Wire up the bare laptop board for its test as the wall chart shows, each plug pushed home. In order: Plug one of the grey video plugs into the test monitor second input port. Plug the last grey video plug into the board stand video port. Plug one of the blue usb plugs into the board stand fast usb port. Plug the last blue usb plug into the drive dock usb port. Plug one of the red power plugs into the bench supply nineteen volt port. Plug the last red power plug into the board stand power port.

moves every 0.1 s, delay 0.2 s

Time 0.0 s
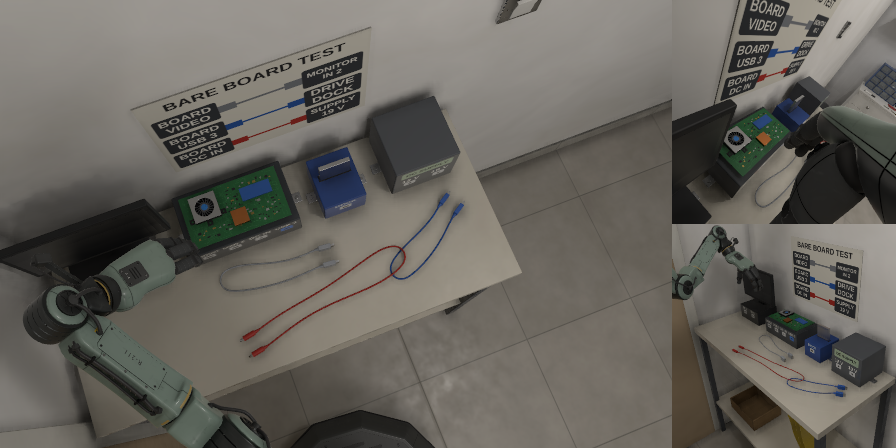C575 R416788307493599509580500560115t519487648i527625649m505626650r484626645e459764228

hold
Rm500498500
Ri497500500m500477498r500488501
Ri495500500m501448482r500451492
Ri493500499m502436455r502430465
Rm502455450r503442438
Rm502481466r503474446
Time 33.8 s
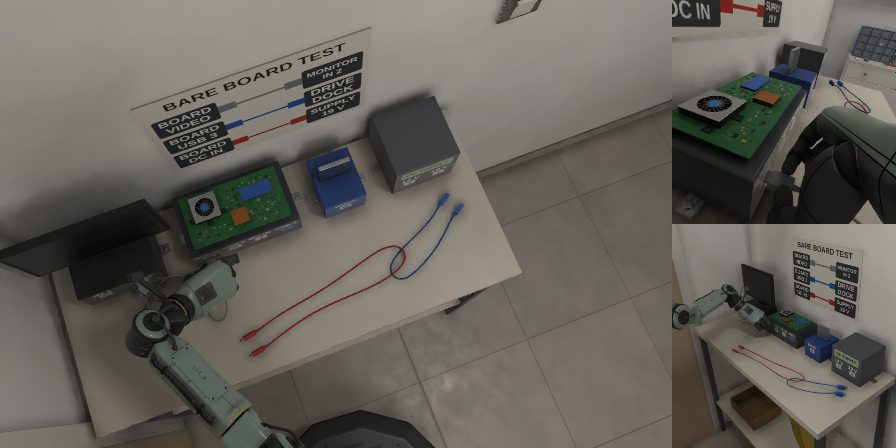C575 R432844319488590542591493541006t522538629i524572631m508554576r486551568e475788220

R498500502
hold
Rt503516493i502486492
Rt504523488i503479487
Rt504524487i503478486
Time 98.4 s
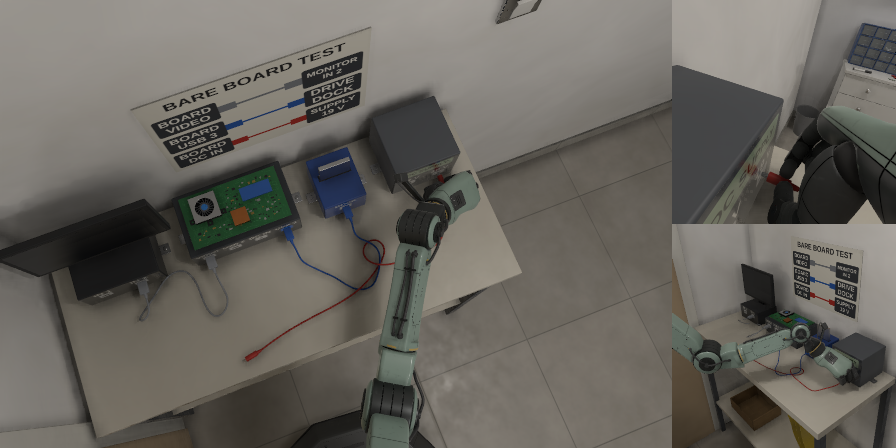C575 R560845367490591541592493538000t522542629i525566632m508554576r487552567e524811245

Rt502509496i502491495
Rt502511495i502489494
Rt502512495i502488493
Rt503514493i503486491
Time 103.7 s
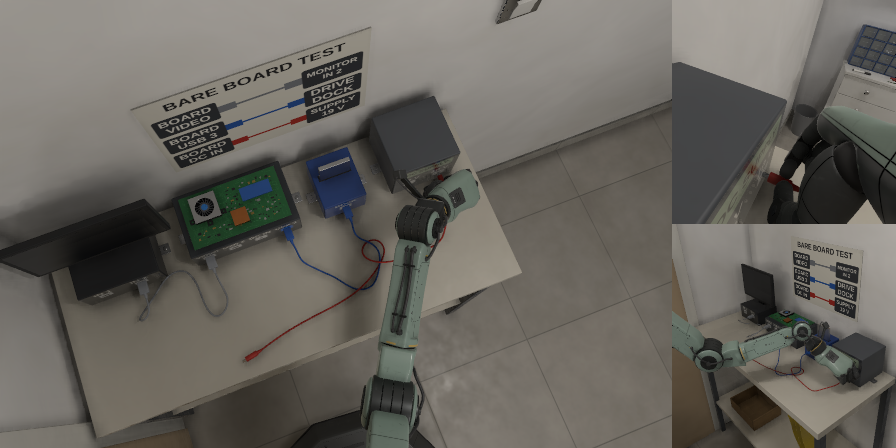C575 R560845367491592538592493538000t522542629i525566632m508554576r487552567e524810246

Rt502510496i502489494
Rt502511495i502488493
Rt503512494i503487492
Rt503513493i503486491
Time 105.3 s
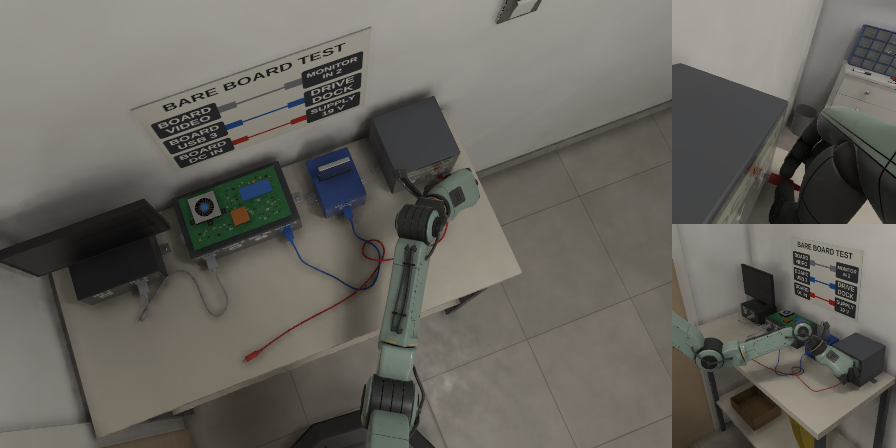C575 R560845367491592538592493538000t521543629i524566632m508554576r487552568e524810247

R497499504501505500500
R496498506501506500500
R495498508500507500500
R495498509500506500500
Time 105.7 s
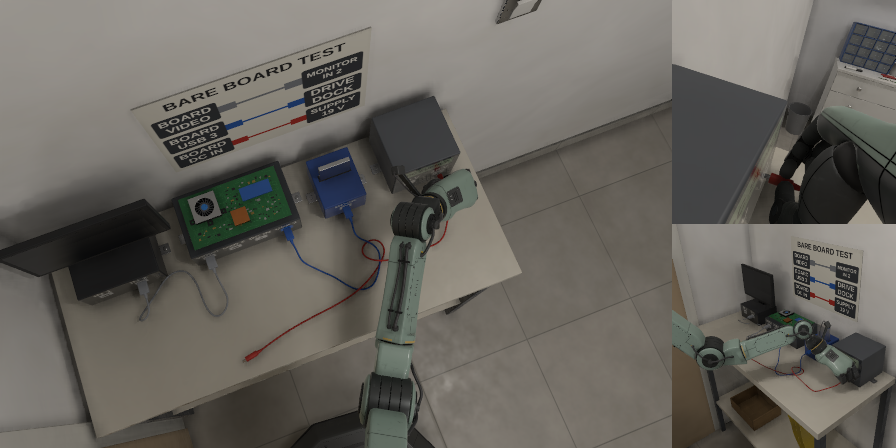C575 R559845368493592539594493532000t521543629i525566632m508554576r487552568e523809248

R495498510500505500500
R495497510501504500500
R495496510
R496496508500501500500
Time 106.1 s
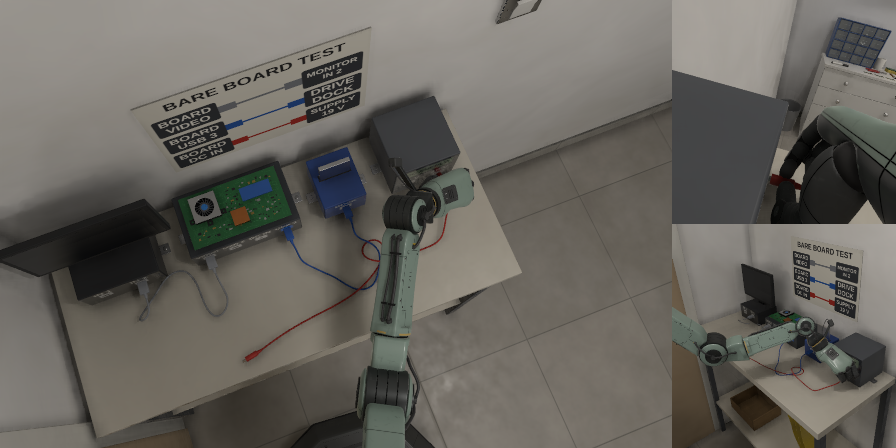C575 R559845369497592539597494523000t519543628i524566632m508554576r487552568e522806251

R496496508
R496497508
R497498508
hold
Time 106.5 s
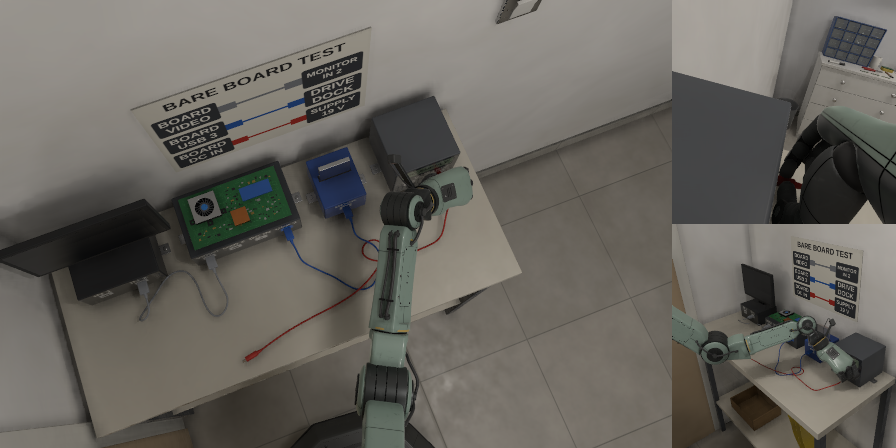C575 R558845369497592538597494522000t519544628i524566632m508554576r487552568e521805252

hold
R497498507t507520489i505478485r500500499
R498498505t506516491i504482488m500500499
R499499503t505513494i503485491
R500500501t505511495i503487492
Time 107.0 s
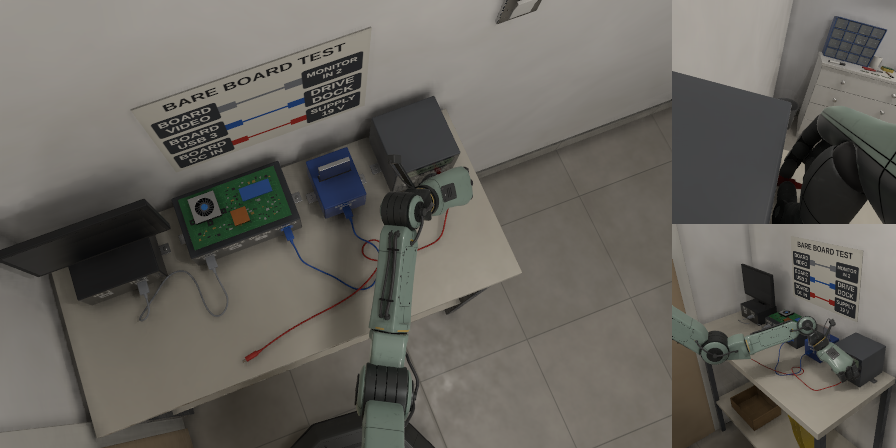C575 R558845370497592538597494522000t518543628i524566632m508554576r487552567e521805252

R501500500t504510496i502488493
R501500500t503509496i500490494m500500501
Rt503508496
Ri501491495
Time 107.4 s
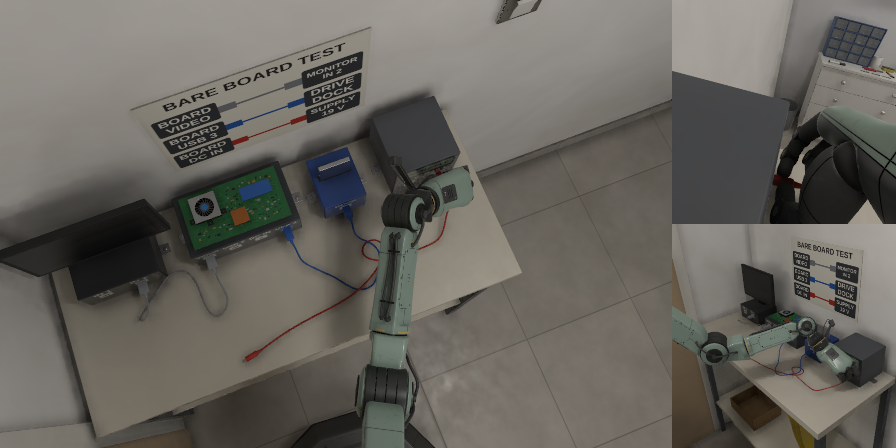C575 R559845369497592539597494522000t520543629i527566632m508554575r487552567e521806251

R501500500t503508496
Ri501492495
Rt502506498i501494497
R500500500t501502499i501498499
Rt500499500i500501500
hold
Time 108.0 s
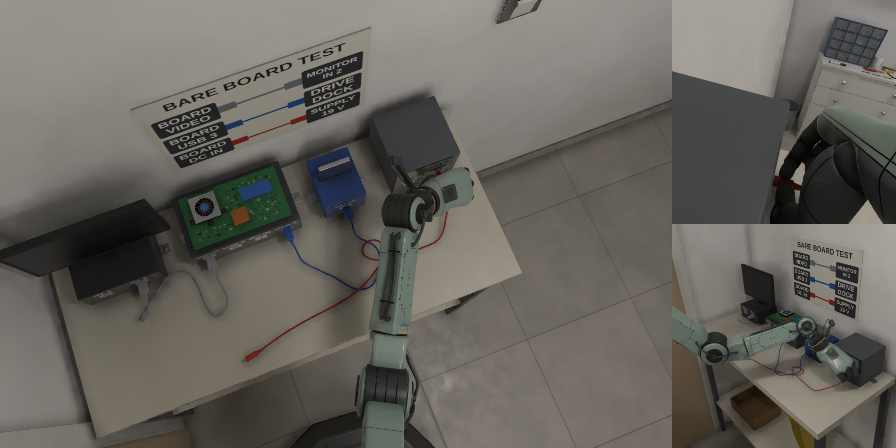C575 R559845369497592539597493522000t520542629i525566632m508554576r487552567e522806251

Rt500499500i499502500
Rt500499500
Rt500497500i500503500
Rt501493501i499508499m500499504r500499504
Rt502491501i499510499m500499507r500497507
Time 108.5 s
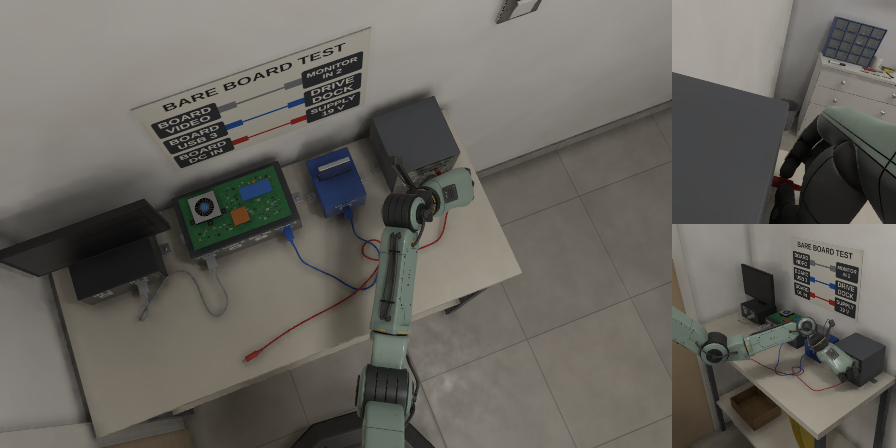C575 R559845369497592539597493522002t520540629i524568632m508554576r487552567e522806251

Rt502495500m500500507r500497508
Rt502500499m500500507r500498507
Rm500500506r500500506
Rt500502499m500499505
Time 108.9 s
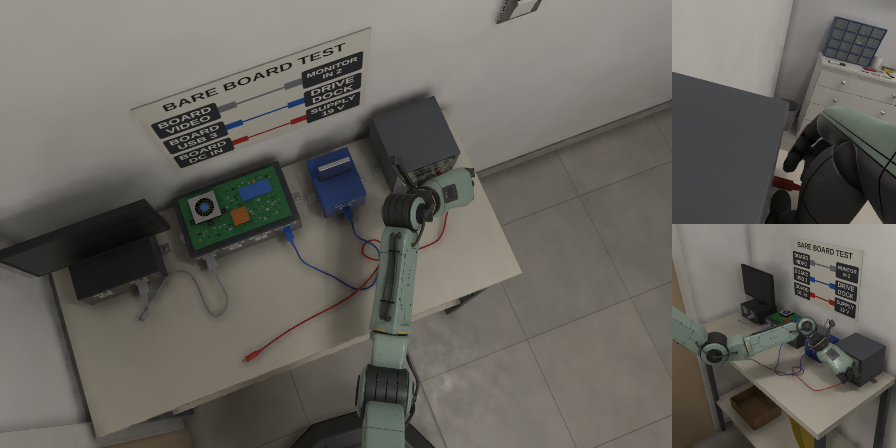C575 R559845369497592539597494522014t522532629i523578631m508553583r487548574e522806251

Rt500501500i500500499
hold
hold
R500497499
R501493497
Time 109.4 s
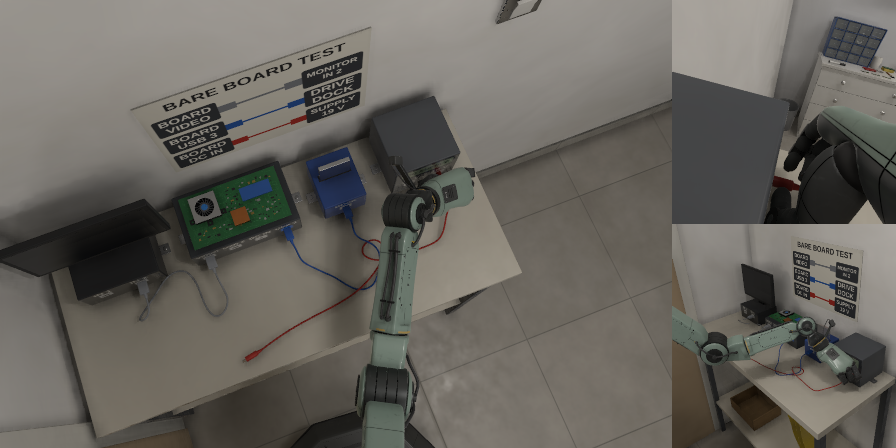C575 R559845369497592539597494522012t522535629i523578630m508552589r487549579e522806251

R502488494
R501483490500499500500
R497479484501496500500
R491477479501493500500
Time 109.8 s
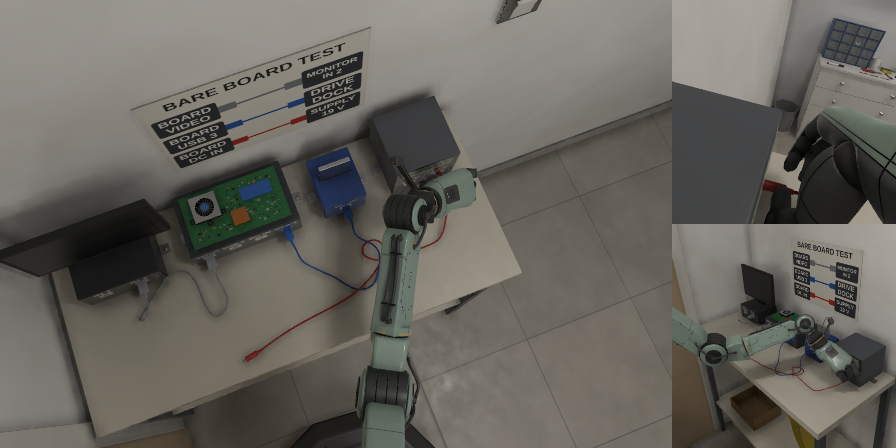C575 R560841367497592539597493522012t522535629i523578630m508552589r487549579e522807251

R482480474500489501500
R473484470500485501500
R467489468501482501500
R464492468501480501500
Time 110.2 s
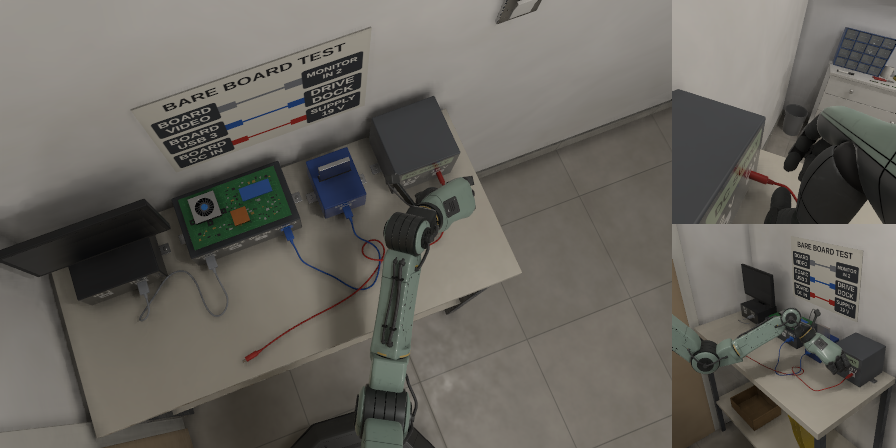C575 R554832357492591540594493535012t522535629i523578630m508552589r487549579e521813242

R463494468501479502500
R462495468501479502500
R462497468500479502500
R462498467500479502500
